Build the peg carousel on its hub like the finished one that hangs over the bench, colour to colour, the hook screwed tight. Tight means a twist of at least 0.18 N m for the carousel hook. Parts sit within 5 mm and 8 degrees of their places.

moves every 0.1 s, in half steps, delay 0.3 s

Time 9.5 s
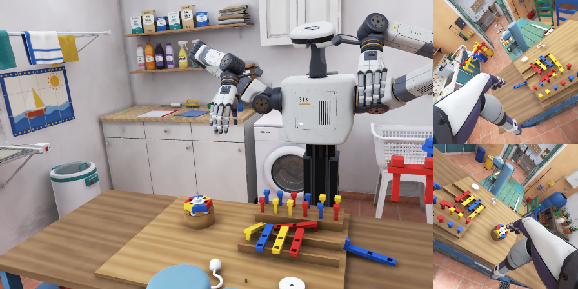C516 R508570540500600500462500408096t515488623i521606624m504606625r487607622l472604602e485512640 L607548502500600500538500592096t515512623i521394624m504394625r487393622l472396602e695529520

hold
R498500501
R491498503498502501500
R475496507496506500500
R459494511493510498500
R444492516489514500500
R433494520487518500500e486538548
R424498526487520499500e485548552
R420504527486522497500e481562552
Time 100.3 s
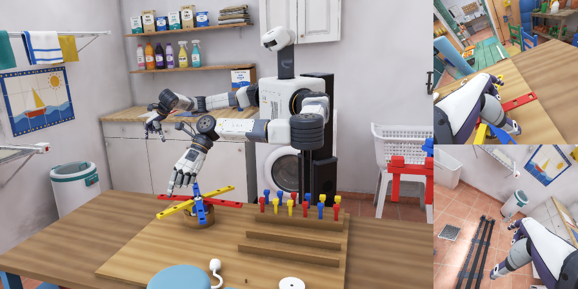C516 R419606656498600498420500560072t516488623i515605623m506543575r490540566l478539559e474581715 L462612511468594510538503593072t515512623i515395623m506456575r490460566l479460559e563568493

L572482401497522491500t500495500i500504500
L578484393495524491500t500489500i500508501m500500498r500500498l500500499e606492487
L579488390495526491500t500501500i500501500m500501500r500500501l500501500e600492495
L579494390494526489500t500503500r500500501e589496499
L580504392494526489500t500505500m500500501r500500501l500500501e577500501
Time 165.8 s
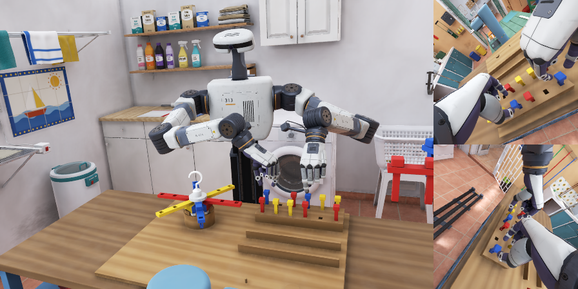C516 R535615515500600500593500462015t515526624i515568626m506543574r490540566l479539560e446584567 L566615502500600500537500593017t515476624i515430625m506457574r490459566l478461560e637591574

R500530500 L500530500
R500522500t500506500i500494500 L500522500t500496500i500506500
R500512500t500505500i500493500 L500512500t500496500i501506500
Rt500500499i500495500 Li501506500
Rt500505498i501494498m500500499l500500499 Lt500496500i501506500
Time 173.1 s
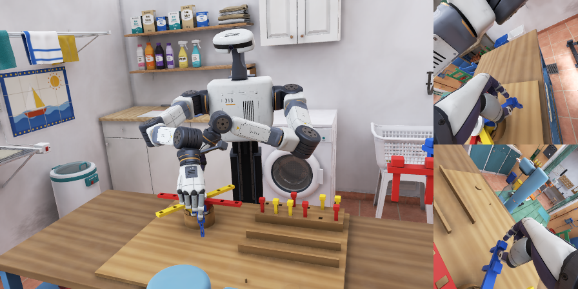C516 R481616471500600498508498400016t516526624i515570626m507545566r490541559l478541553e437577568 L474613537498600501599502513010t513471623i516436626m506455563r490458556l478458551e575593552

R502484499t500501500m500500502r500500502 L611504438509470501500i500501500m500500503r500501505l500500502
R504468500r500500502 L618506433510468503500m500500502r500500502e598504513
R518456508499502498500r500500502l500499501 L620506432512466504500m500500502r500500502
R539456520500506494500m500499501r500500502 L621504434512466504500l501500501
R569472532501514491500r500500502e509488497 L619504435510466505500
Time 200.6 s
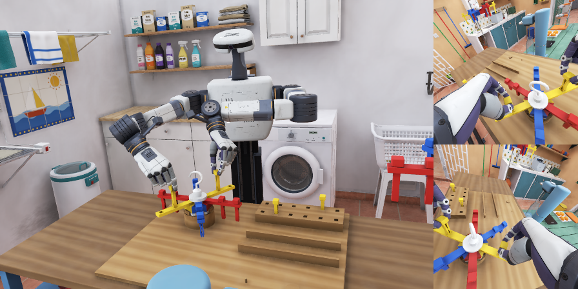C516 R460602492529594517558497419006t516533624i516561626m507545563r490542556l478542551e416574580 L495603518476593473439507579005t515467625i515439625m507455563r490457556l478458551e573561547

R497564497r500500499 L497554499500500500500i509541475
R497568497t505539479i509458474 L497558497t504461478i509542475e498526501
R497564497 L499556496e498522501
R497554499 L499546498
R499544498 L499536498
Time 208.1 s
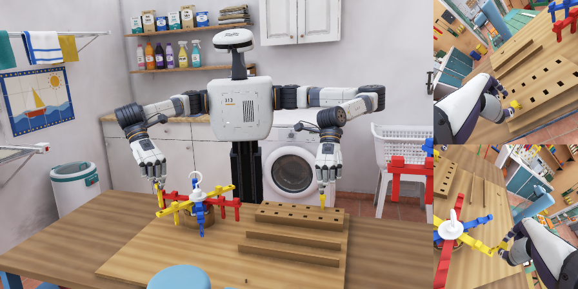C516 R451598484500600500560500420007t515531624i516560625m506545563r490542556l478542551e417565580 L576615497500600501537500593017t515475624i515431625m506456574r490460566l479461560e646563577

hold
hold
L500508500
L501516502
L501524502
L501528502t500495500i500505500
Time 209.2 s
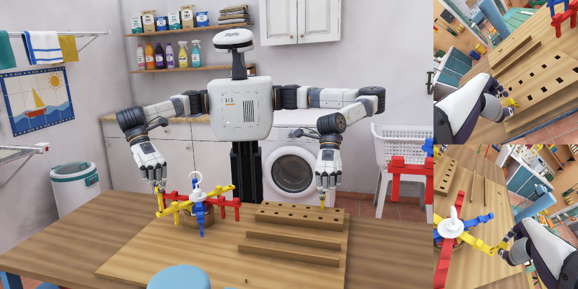C516 R451599484500600500560500420007t515531624i516560625m506545563r490542556l478542551e416567580 L576621498500600501538500593012t515472624i515434626m506456574r490460566l479461560e646565577

R500500500500498500500 Lt500497499i501504499
Lt501491497i502509496m500500497r500500498l500500498
L500498500t501486495i502514494r500500497
L500484500i502513495m500500497l501500497
L500462500t501486496m500500497r500500497
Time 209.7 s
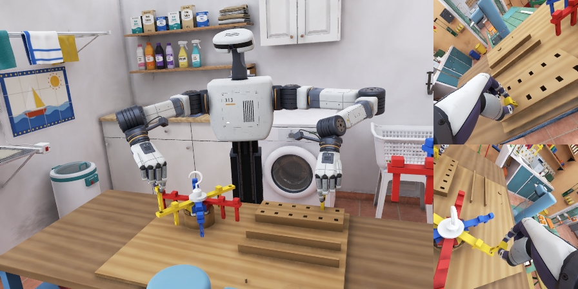C516 R451599484500600500560500420007t515531624i516560625m506545563r490542556l478542551e416567580 L576622498500600501537500593007t515470625i516439626m506456574r490460566l479461560e646565577

L498428501i502513496m500500497r500500497l501499497
L491402503500498500500m500500497e497464499
L466402512499486498500t502486496m500500497r500500497l500500498e484458485
L436418523500474500500m500500497l500500498e467458469
L402452536500462500500m500500497r500499497l500500498
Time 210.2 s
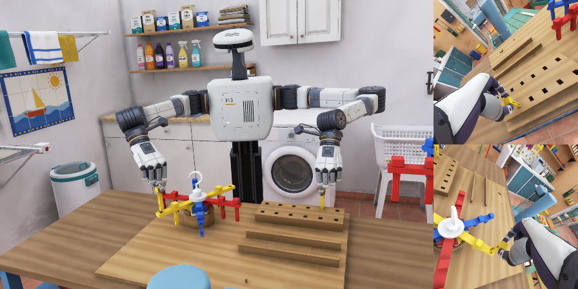C516 R451599484500600500560500420007t515531624i516560625m506545563r490542556l478542551e416567580 L576615498500600501537500593006t515469624i516440625m506456570r490460561l479461556e646563577

L381478542500452500500
L368494546500448500500m500500497l500499498
L366500547500446500500e370470420
L365502550500444500500m500499498r500499499l500499499e352468427
L369500548500444500500e339474440
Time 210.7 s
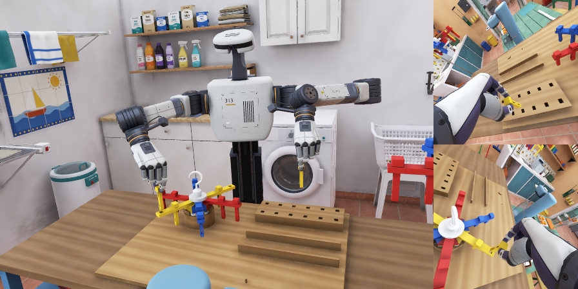C516 R451599484500600500560500420007t515531624i516560625m506545563r490542556l478542551e417567580 L558597505500600500512500599006t515468624i516440625m506456565r490459557l479460553e635554567

L369500550502446499500e333474457
L372500547502448499500r499499499l500499500e330464477
L393500539500456500500e357454499
L420500532500468500500e390454513
L456508518500482500500e435468513
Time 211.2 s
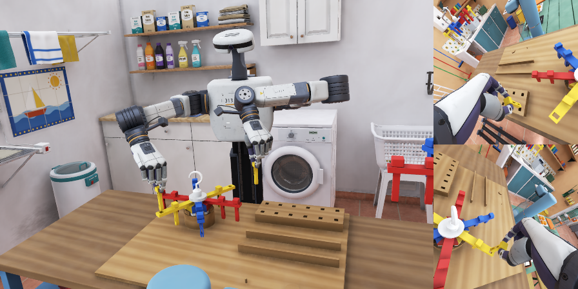C516 R451599484500600500560500420007t515531624i516560625m506545563r490542556l478542551e417567580 L523597517500600500464500593006t515468624i516440625m506455563r490458556l478459551e597547550

L483514506500492500500e470486507
Le492494503
L500504500501500502500
hold
hold
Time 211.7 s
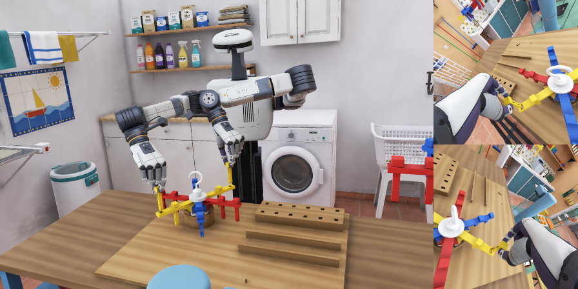C516 R451599485500600500561500420007t515531624i516560625m506545563r490542556l478542551e416567580 L505599524501600500442500581006t515468624i516440625m506455563r490457556l478458551e572538552

hold
R498502501500502500500 L498502501497494499500
R496504501498504501500 L499504503497490499500
R496506501 L497506503497492499500
R498508501 L498508501
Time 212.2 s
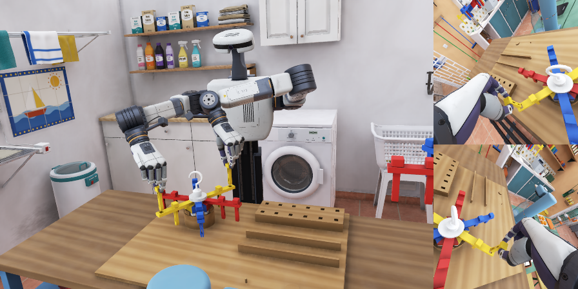C516 R451599484500600500560500420007t515531624i516560625m506545563r490542556l478542551e416567580 L505599524500600500442500581006t515468624i516440625m506455563r490457556l478458551e572538552

R500508500 L500510500
R500508500 L502508499
R500508500 L500508500
R500506500 L500506500
hold
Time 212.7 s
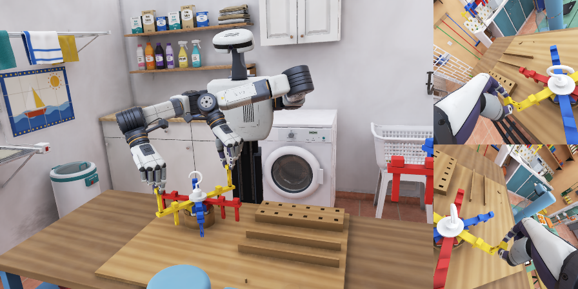C516 R451601485499600499559500419007t515531624i516560625m506545563r490542556l478542551e415568580 L505601524501600498438502578006t515468624i516440625m506455563r489457556l478458551e570539552

Lt503486496r500499500
R500500500 L500500500
hold
hold
R500504500t503518494i503484494m500499501l500500501 L500504500t502482494i502517494m500501501
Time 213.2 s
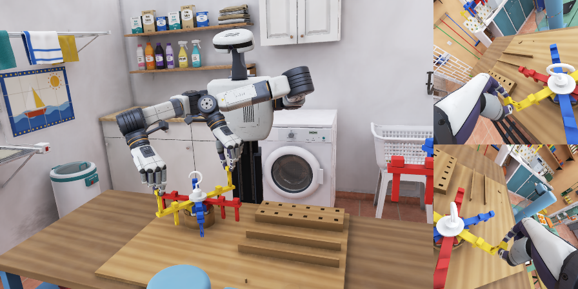C516 R451602485499600499559500419007t515531624i516560625m506545563r490542556l478542551e415568581 L505602524501600498438502578006t516468624i516440625m506455563r490457556l478458551e570539551

R500508500t505531487i506472487r500500501l501499501 L500510500500502500500t503469487i505530486r500501501l501501501
R500520500t506540479i508463478 L500520500500504500500t505460478i508539477
R500532500t506540479i509462478r500501500 L500532500t505460478
R500548500i509461477 L500546500t505460478i509540476r500499499l500499499
R497562497502500499500m500501499l500501499 L499556498m500499499
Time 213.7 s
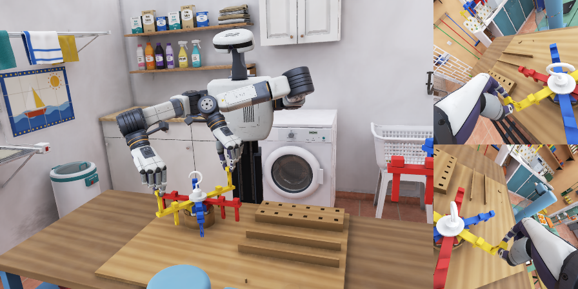C516 R451603485499600499559500419005t516532624i516560625m506545563r490542556l478542551e415569581 L505603524501600498438502579005t517468624i516440625m506455563r490457556l478458551e570540551

R495566498e497520503 L499560496t504462479i509541475
R497562497 L499556496
R499552498 L499546498502500499500e492520496
R500542500 L499534498e495512498
R499528498 L499522498e497508499
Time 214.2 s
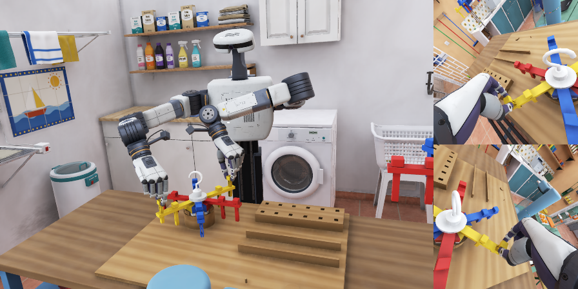C516 R451610485500600498559499419004t516534623i516561625m506545563r490543556l478542551e415573581 L505611524500600498439502579003t517466623i515439625m506455563r490457556l478458551e569545550

Le497508499
hold
hold
R499510498 L501506497
R499500498t503530486i506469484 L500498496t503470487i507533484
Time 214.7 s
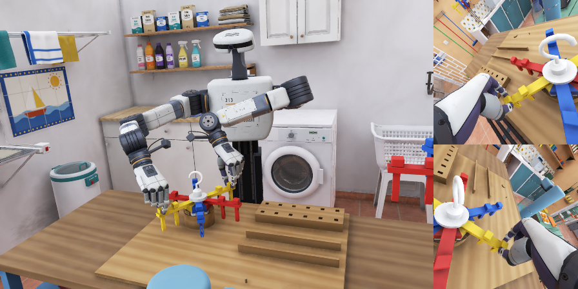C516 R451617485500600498559498419004t516534623i516560625m506545562r490543556l478542551e415575582 L505617524501600498439502579004t517465623i515439625m506455562r490457556l478458551e568548549

R499498498t501511497i502488497 L500496496t500489496i502512496
R499496498t500499500i500501500 L499496498t500501500i500499500
Rt500497500i499503500 L500496500t500502500i500496500
R500496500t500501499i500500499 L500494500t500499500i500499500
R500482500t500500499i500501500 L500480500t500501500i500499500
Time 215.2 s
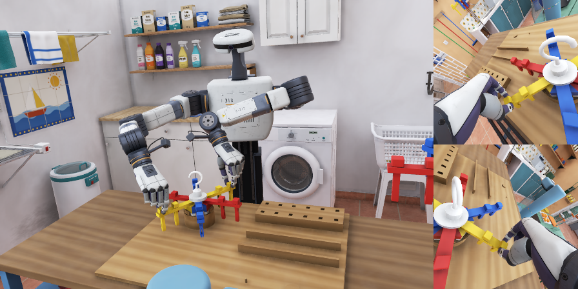C516 R451616485500600499559499419006t517532624i516561625m506545562r490543556l478542551e415574582 L505617524501600499439502579005t517467624i515439625m506455562r490457556l478458551e569547549

R500460504t500492500i500508500m500500502r500499502l500499501 L503462503t500509500i500492500m500500502r500501502l500501501
R491430521t499478500i500523500m500500504r500498503l500498504 L517432517t499523500i500481500m500503504r500500504l501502505e522456509
R479408542t499481501i500518500m500498507r500497505l501497504 L532410535t499519500i500484500m500502508r500501505l500501503e539440513
R464400569t499489501i500510500m500500506r500499506l501499505 L550400556t499511500m500502508r500501503l501502505e554416525
R456406584m500500506r500499504l500500503 L563406568m500500506r500503504l501501504e561400537
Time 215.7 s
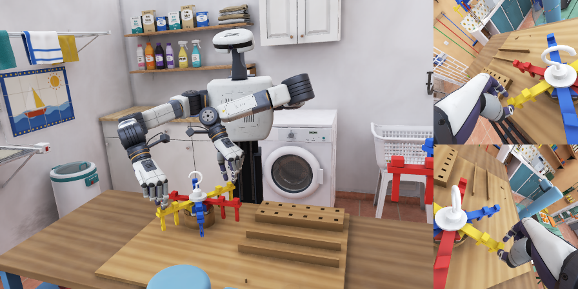C516 R450611485500600499559499419015t517526624i515568625m506545564r490542557l478541551e415573582 L505611524501600499439501579016t517474624i515431626m506455564r490458557l478458552e570545550

R461432574m500499505r500500504l500500503 L557430562m500499504e551410541
R475462548l500499502 L537460542r500501503l500500502e532446529
R488486519l500500502 L519486517r500500502l500500502
R494498502
R499502498 Lr500500501
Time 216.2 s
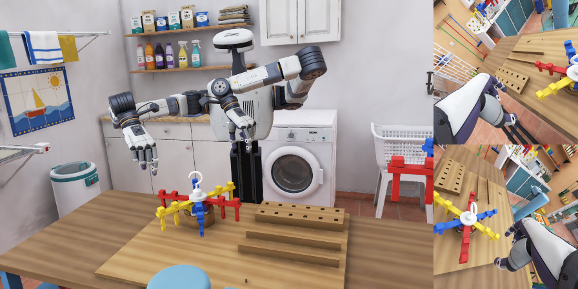C516 R442589502500600498559499419037t515511625i515583625m506544573r490540565l478539558e402564594 L518589539500600498439502580037t515489624i515418626m506457573r490460564l479461558e582524557

Rl501500501
L499498503
hold
hold
hold
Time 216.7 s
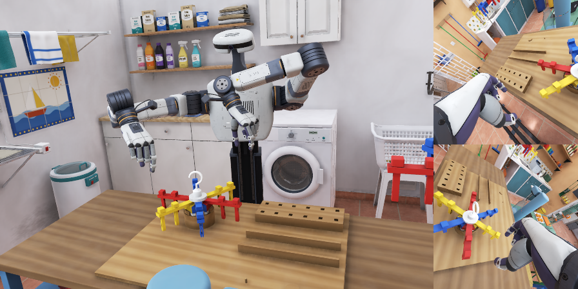C516 R441588504500600499559499419037t515511625i515583625m506543574r490540566l479539560e401564596 L520588540501600499439501579037t515489624i515418626m506456574r490460566l479461560e584522559

hold
hold
hold
hold
hold
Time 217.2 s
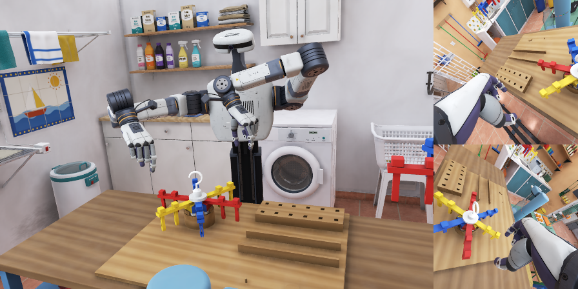C516 R441588503500600499559499419037t515511625i515583625m506543574r490540566l479539560e401564596 L519588540501600499439501579037t515489624i515418626m506456574r490460566l479461560e584522559

hold
hold
hold
hold
hold
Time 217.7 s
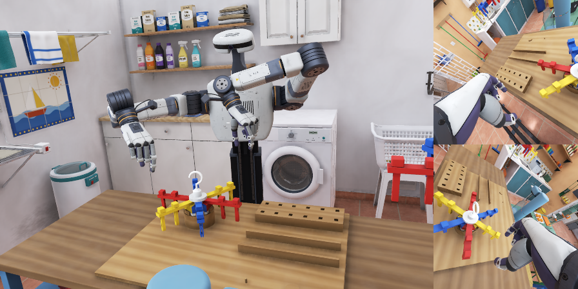C516 R441588503500600499559499419037t515511625i515583625m506543574r490540566l479539560e401564596 L519588540501600499439501579037t515489624i515418626m506456574r490460566l479461560e584522559

hold
hold
hold
hold
hold
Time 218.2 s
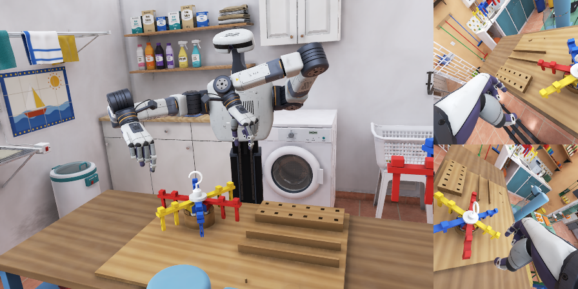C516 R441588504500600499559499419037t515511625i515583625m506543574r490540566l479539560e401564596 L519588540501600499439501579037t515489624i515418626m506456574r490460566l479461560e584522559

done
